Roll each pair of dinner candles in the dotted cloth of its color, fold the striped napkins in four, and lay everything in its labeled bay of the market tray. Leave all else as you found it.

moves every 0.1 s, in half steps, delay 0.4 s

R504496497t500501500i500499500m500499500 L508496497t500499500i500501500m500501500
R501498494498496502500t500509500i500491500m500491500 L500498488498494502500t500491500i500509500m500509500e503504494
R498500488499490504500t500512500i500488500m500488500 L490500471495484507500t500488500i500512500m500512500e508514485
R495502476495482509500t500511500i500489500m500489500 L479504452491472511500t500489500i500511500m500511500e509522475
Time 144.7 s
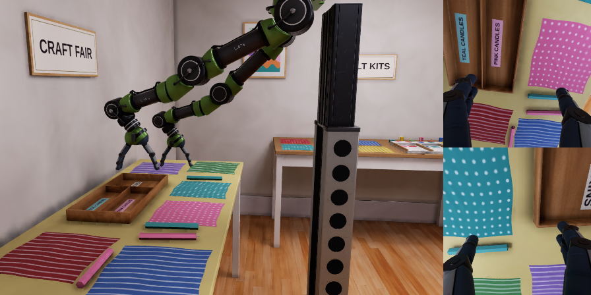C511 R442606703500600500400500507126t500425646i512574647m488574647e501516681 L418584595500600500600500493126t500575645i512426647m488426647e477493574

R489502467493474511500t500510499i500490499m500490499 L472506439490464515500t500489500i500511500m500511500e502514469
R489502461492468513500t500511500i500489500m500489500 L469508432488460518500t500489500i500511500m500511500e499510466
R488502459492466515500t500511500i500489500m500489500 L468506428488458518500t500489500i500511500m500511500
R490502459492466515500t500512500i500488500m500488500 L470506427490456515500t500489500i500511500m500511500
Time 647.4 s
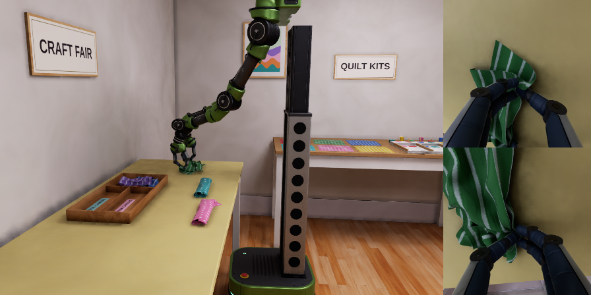C511 R446625805495600500400495506000t500495645i512507647m488505647e509529804 L444625765527596498404527506000t500507645i512495646m488495646e509528720

hold
R502498500 L502498498
hold
Rt500513493i500489494m500490494 Lt500488493i500508496m500509495
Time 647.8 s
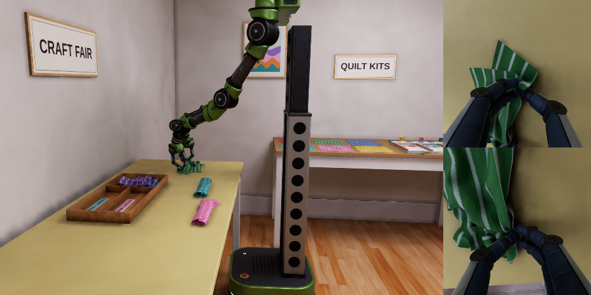C511 R444626805496600500400496506000t500495645i512507647m488505647e504525804 L442626766527596498404527506000t500507645i512495646m488495646e506525722

R500496500t500497498i500503498m500504498 L500496498t500502498i500495499m500495499
Rt500481500i500518499m500515499 Lt500519501i500480501m500480501
Rt500474501i500523500m500520500 Lt500525501i500475501m500476501
R502496498t500475501i500522500m500524500 Lm500478500
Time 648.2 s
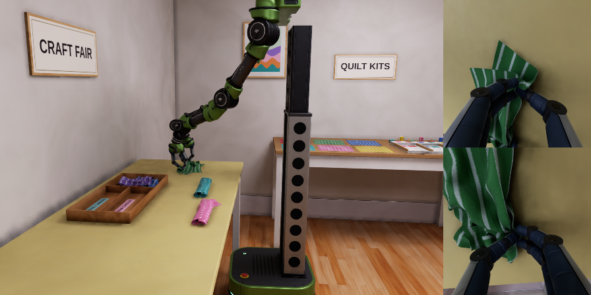C511 R444626805496600500400496506000t500495645i512507647m488505647e504525804 L442626766527596498404527506000t500507645i512495646m488495646e506525722

R500496498500500502500t500486500i500512500m500516500 L500496498m500488500
R498494500501500504500i500505500m500508500 L496494499
R496492501501500506500t500499500 L494492499500500502500t500501500
R494492503501500506500 L492492499
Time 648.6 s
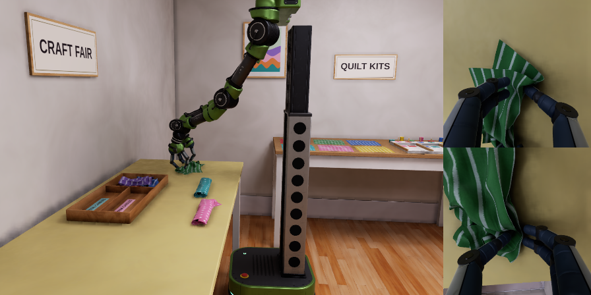C511 R444626805496600500400496506034t500473645i512526646m488523647e503525804 L442626766527596498404527506038t500528646i512473647m488474647e506525722

R494492501501500506500 L494492499
R494490503501500508500 L492490499501500504500
R492488503501500510500 L492488499501500506500
R490488503502500512500 L490488499501500508500
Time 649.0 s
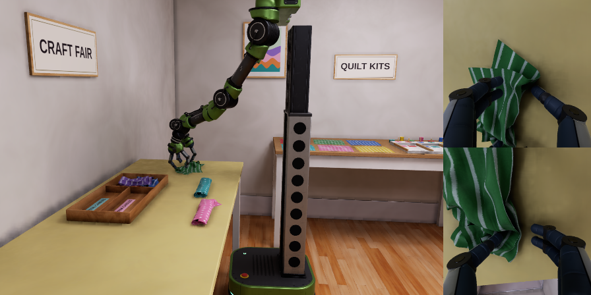C511 R443625806494600500400494506046t500468645i512531646m488531647e505526804 L440625766527596498404527506046t500532645i512469647m488469647e505525722

R490488503502500512500 L488486500501500510500
R488486504500500514500 L488486500501500510500
R489486506500500514500 L490486499499500510500
R493482505500500514500 L492482497500500512500
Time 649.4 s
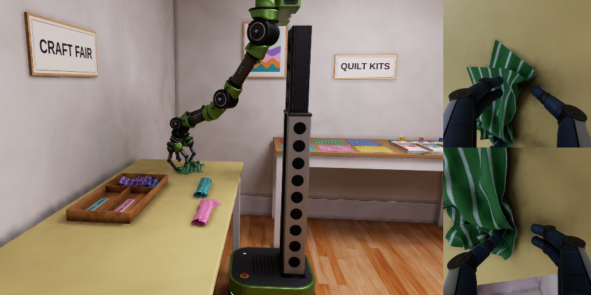C511 R441624806489599501401489506046t500468645i512531646m488531647e507528804 L439624766524597498403525506046t500532645i512469647m488469647e505525722

R495474505502500516500 L496474497500500514500
R499468506502500516500 L497468494502500514500
R501464506502500516500 L501464492502500514500
R501464506502500516500 L501464492502500516500
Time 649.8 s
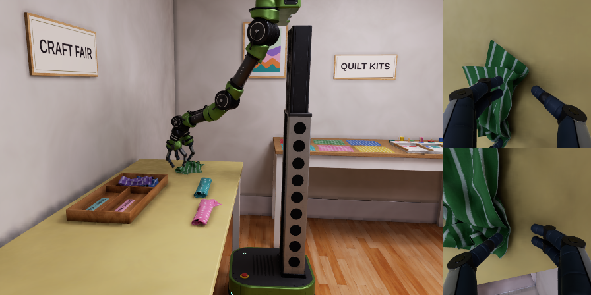C511 R439621807480598501402480506046t500468645i512531646m488531647e513531804 L436621766518598499402518506046t500532645i512469647m488469647e508527720

R501464506500500516500 L501464492500500516500
R501472506500500512500 L501470494500500512500
R501482504
L500492498
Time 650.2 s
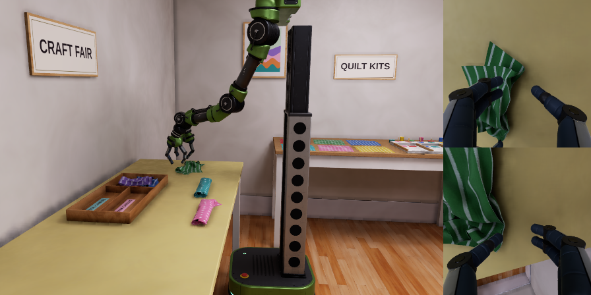C511 R438616808472596502404472506046t500468645i512531646m488531647e519533804 L435616765510599499401510506046t500532645i512469647m488469647e513530717

hold
R502498498
hold
R505498495502496500500t500505500i500495500m500495500 L503498490502496502500t500495500i500505500m500505500
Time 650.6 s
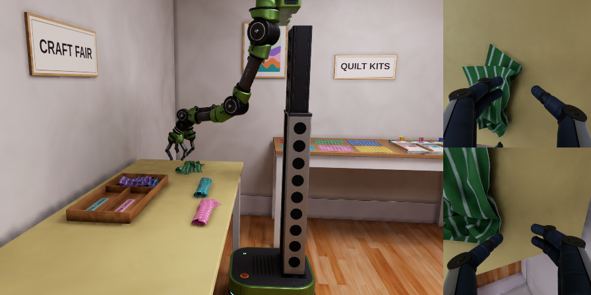C511 R438612810466594502406466506046t500468645i512531646m488531647e525536804 L435612764504600499400504506046t500532645i512469647m488469647e518533714

R509498491504490499500 L504496473500490502500
R512498486508480499500m500495500 L504494451500480502500t500495500i500505500m500505500
R517498480510470499500i500499500m500499500 L503490429500472502500t500499500i500501500m500501500
R523498473512462496500t500507499i500495499m500495499 L502490413500464502500t500495499i500504499m500504499
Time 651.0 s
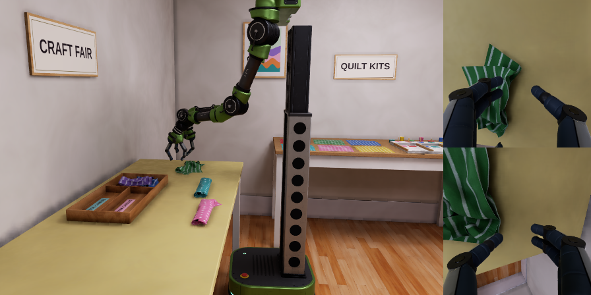C511 R438612809466594502406466505044t500469645i512530646m488530647e525536804 L435612764504600500400504506045t500531645i512470647m488470647e518533714

R524498471514458496500t500502500i500498500m500498500 L503490405500460502500t500497500i500503500m500502500
R524496471514458496500t500508498i500493499m500493499 L503490403498460502500t500495499i500504499m500504499
R525496472514458496500t500498501i500500501m500501501 L505490404498460500500t500500501i500501500m500501500
R525498472514458496500 L503488405498460500500
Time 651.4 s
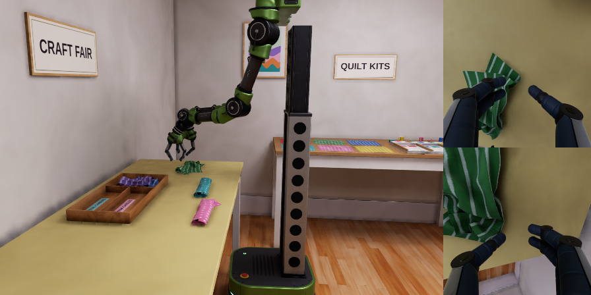C511 R440612807467594502406467492036t500473645i512526646m488526647e526536803 L435611756503600500400503494036t500527645i512474647m488474647e521535711

R525498472514458496500 L503490405498460502500
R524498471514458496500i500502500m500501500 L503488405498460502500
R524500471514458496500i500501500 L503490405498460502500
R525498472514458496500 L504490409498462502500
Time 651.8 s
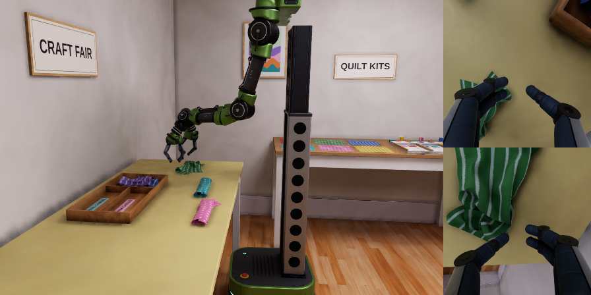C511 R444612802469595501411471466028t500477645i512522646m488522646e530537801 L435609739502600501405502470030t500524645i512477646m488477646e526537705

R523500473514458496500 L503492417498466502500
R524502471514458496500 L503492433498472500500
R522504469512458496500 L502494451498480500500
R524506467509458495500 L502496471498488500500
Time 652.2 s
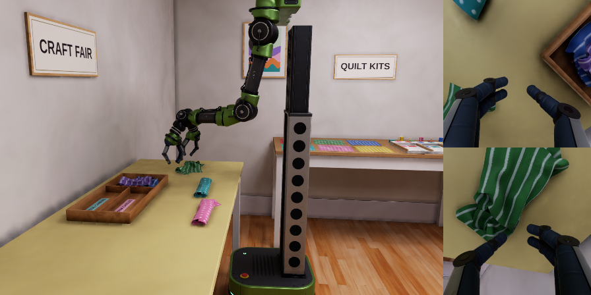C511 R448612797471596501422477442033t500474646i512524647m488524647e534538799 L435608722501600501415501448031t500525646i512477646m488477646e529539700

R525510464507460491500 L502496488
R525512462506460487500
R523514461506458485500
R523516461504458485500
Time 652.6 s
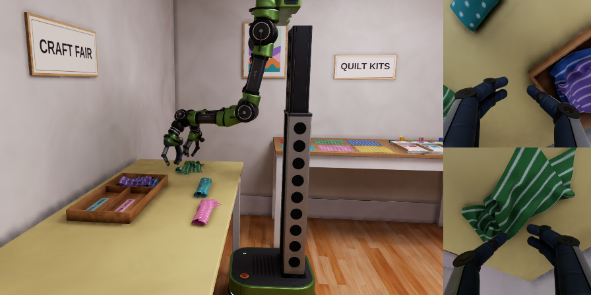C511 R451612792473596501439484423033t500474646i512524647m488524647e538539798 L435607711500600500424500435031t500525646i512477646m488477646e531539698

R523516459504458487500
R523518459504458487500
R523518459504458487500
R523518461504458485500
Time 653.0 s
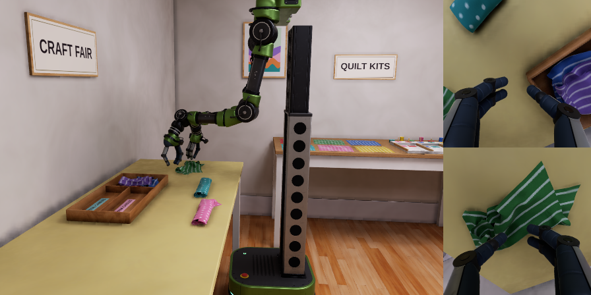C511 R456615785480598499459491409033t500474646i512524647m488524647e540539797 L436606710500600500425500434031t500525646i512477646m488477646e531539697

R523520461504458485500
R521522463504460487500
R518524467504458487500
R516530472505466489500
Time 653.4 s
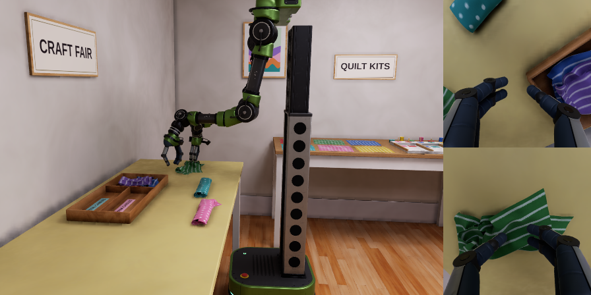C511 R460618777490599498486497401033t500474646i512524647m488524647e539539795 L436606710500600500425500434031t500525646i512477646m488477646e531539697

R513538476503478492500
R512540482
R509534491500496500500
R505522495
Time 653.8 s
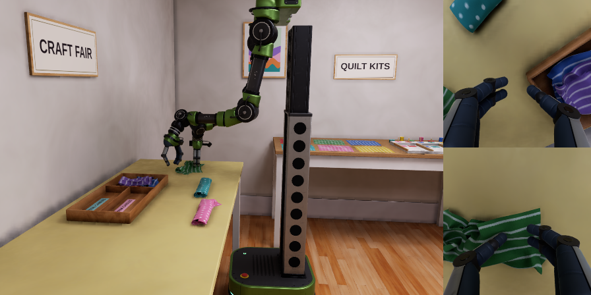C511 R463622772497600499507500400033t500474646i512524647m488524647e539539793 L435606710500600500425500434031t500525646i512477646m488477646e531539697

hold
Rm500501500
hold
hold
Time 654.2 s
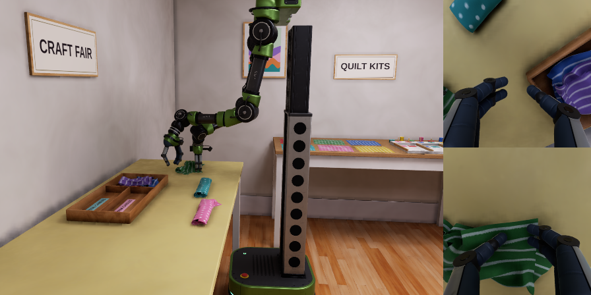C511 R465629769500600500514500401032t500474646i512524646m488524647e536538791 L435606710500600500425500434031t500525646i512477646m488477646e531539697

Ri500502500
Rm500502500
Rt500505500i500496501m500496501
hold
Rt500505500i500496500m500495500
Rt500505500i500495500m500494500
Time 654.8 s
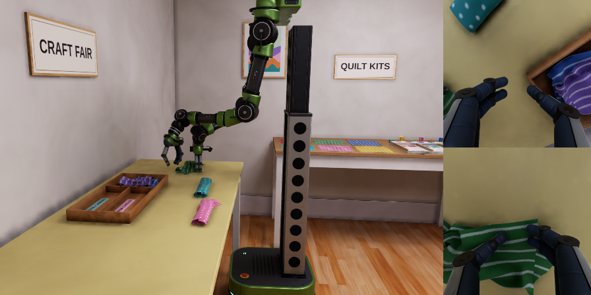C511 R465629769500600501515501401033t500474646i512524646m488524646e536538791 L436606710500600500425500434031t500525646i512477646m488477646e531539697

Rt500505500i500495500m500494500
Rt500505500m500495500
Rt500505500i500495500m500495500
Rt500505500i500495500m500495500
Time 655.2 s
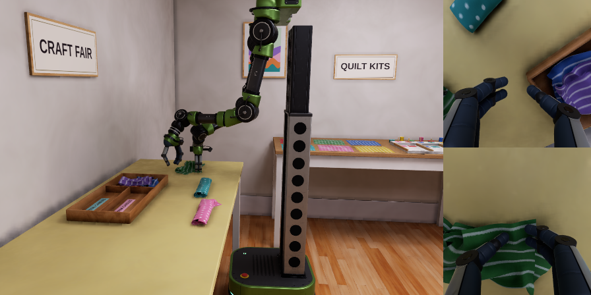C511 R464629768499600500515500401024t500479646i512520646m488520647e536538791 L436606710500600500425500434031t500525646i512477646m488477646e531539697

Rt500505500m500495500
Rt500505500i500496500m500495500
Rt500504500i500496500m500495500
Rt500504500i500496500m500495500
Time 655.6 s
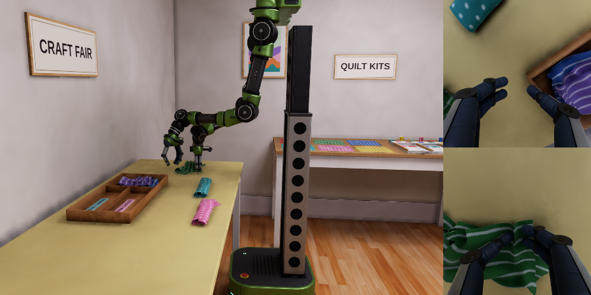C511 R464629769499600500515500401013t500484645i512515646m488514647e536538791 L436606710500600500425500434031t500525646i512477646m488477646e531539697

Rt500504500i500496500m500495500
Rt500504500i500496500m500495500
Rt500499500i500495500m500494500
R503506504500500498500t500499500i500495500m500499500
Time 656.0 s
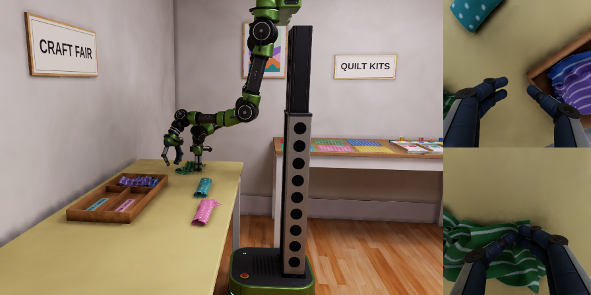C511 R464629768499600500515500401001t500490645i512509646m488508647e536538791 L436606710500600500425500434031t500525646i512477646m488477646e531539697

R503506504i500494500
Ri500494499m500500499
Rt500502499i500498499m500498499
R504506503t500508497i500495497m500493497
Rt500513494i500491495m500489495
Rt500516492i500487494m500487494
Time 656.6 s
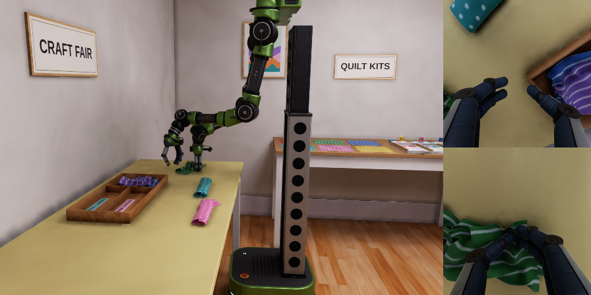C511 R464629768500600500515500401000t500489646i512505647m488506647e536538791 L436606710500600500425500434031t500525646i512477646m488477646e531539697

hold
hold
hold
hold
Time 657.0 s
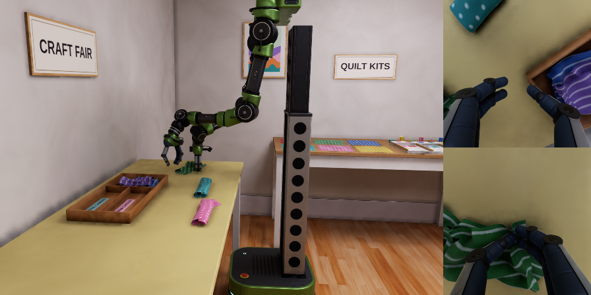C511 R464629768500600500515500401000t500492644i512505646m488503646e535538790 L435606710500600500425500434031t500525646i512477646m488477646e531539697

R503496508498498500500
R502486512496494501500
R498472516494490501500
R495460521490486503500
R495458525488480504500
R494462529489474506500
R492470531487468508500
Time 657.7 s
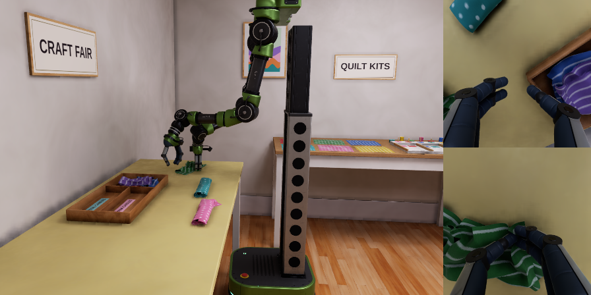C511 R464628769500600499516499401000t500492644i512504646m488503646e537538791 L435606710500600500425500434031t500525646i512477646m488477646e531539697

R492478531487464510500 L502500502
R492484533485460510500 L504504516500496500500
R492488533485460510500 L508508533500494500500
R493490535485460510500 L514514559500490500500
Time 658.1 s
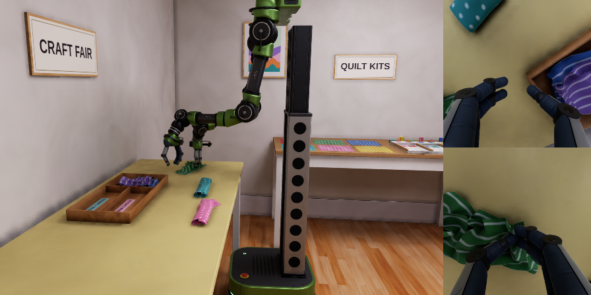C511 R463621773499600493527493404000t500492644i512504646m488503646e543540796 L436606710500600500425500434031t500525646i512477646m488477646e531539697

R493490535485460512500 L517518578500486500500
R491490536485460512500 L518520592500484500500
R491490536485460512500 L519522596500484500500
R491492536485460512500 L521522594500484500500
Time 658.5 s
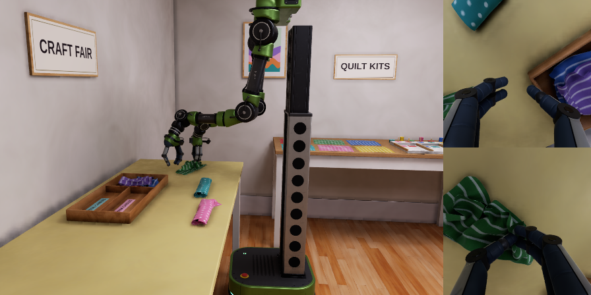C511 R461618778497599484549487414000t500492644i512504646m488503646e551541801 L436607712500600500426500433031t500525646i512477646m488477646e531539698

R491490536485460512500 L520522592502484500500
R492490531487462512500 L519520584502484500500
R494492527489466510500 L518518574502486500500
R495494521493476507500 L514512557500490500500
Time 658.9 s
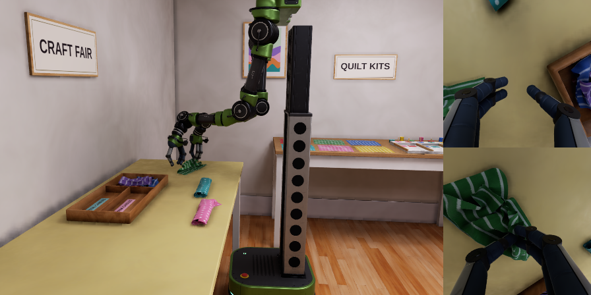C511 R459617785496596473571483432000t500492644i512504646m488503646e558541802 L439611729500600499433500426031t500525646i512477646m488477646e526537704

R496496515495484505500 L509506539500494500500
R499496508
L503500508
R502498500
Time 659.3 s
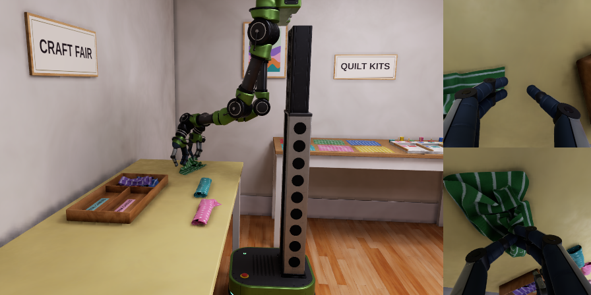C511 R458615790497594465584484448000t500492644i512504646m488503646e559541802 L442614742500600500439500420031t500525646i512477646m488477646e522535710

hold
hold
L506504501500496500500
L509508507500494500500
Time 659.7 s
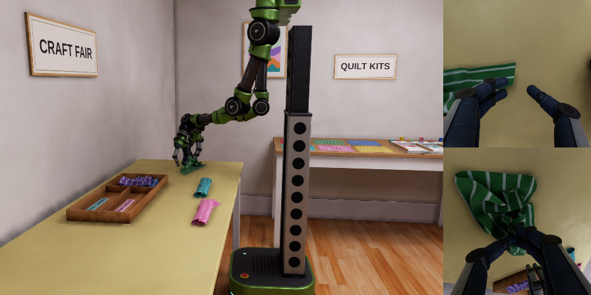C511 R457615792497593462588484455000t500492644i512504646m488503646e558541802 L443615747500600500442500419031t500525646i512477646m488477646e520534713

L516514514500490500500
L519516518500488500500
L521520521500486500500
L521520521500486502500
L521524519500484500500
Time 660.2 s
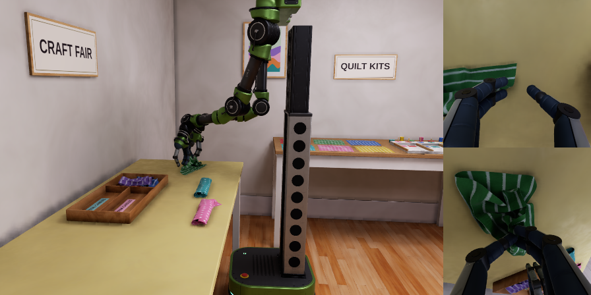C511 R457615792498593463588484455000t500492644i512504646m488503646e558541802 L444617748500600500443500418031t500525646i512477646m488477646e519534714

L521524517500484500500
L516528516502488500500
L514530512
L509532507500496500500
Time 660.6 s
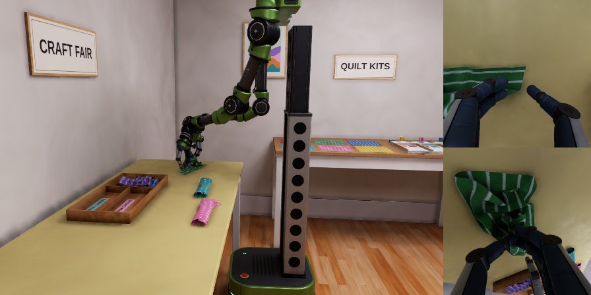C511 R457615792497593463588484455000t500492644i512504646m488503646e558541802 L446620752500600500449500414031t500525646i512477646m488477646e518533716

L507528505500498500500
L504522501
L504512499
L502506500
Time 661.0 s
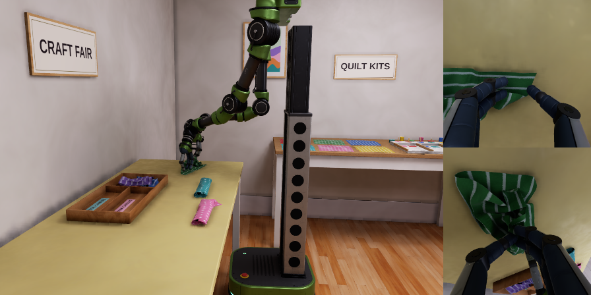C511 R457615792498593463588484455000t500492644i512504646m488503646e558541802 L449625754500600500456500410031t500525646i512477646m488477646e516531720

hold
hold
L504504497
hold
